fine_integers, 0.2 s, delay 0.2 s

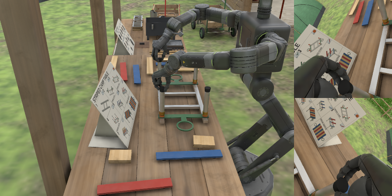R 511 -200 1003, 2 1 -100, 89 46 2, 21, tips 14 28 124, 24 64 125, 7 65 125, -10 43 56, -22 41 50. L 520 180 1003, -1 -3 -100, -71 71 -1, 21, tips 15 -28 124, 25 -64 125, 5 -64 124, -10 -43 56, -22 -42 51. Base. Camera 617 1492 1717, -1 -86 -51, -100 2 -1
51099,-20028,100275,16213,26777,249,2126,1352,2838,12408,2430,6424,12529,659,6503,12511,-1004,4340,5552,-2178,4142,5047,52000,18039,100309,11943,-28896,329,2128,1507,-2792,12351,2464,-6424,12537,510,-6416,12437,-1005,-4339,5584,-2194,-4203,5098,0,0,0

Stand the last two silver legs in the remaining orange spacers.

51021,-19992,100170,23825,20339,125,664,1821,5649,11379,2087,4760,11946,589,5094,11883,-1017,4368,5529,-2106,4061,5109,51964,18109,100192,2280,-31124,230,635,1877,-5633,11262,2099,-4738,11934,509,-5342,12032,-1015,-4362,5557,-2157,-4209,5114,-11,7,2
